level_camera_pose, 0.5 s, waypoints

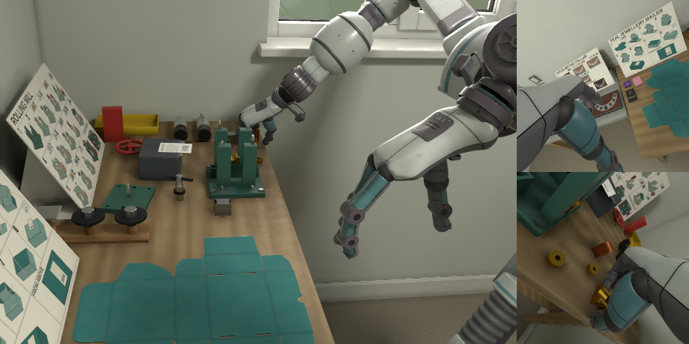R 23 735 1608, -3 91 40, -100 1 -9, 35, tips 21 20 153, 22 96 155, 8 54 92. L 196 386 596, 0 100 0, 94 0 34, 119, tips 21 13 152, 30 -130 154, 6 -130 154. Base. Camera 758, 2 47 88, 100 -5 0
R506684652497591540400501491035t500500500i500500500m500500500 L549597399500600500594500534119t500500500i500500500m500500500 B500500500

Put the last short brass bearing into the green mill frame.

R506684652497591540400501492021t500509500i500490500
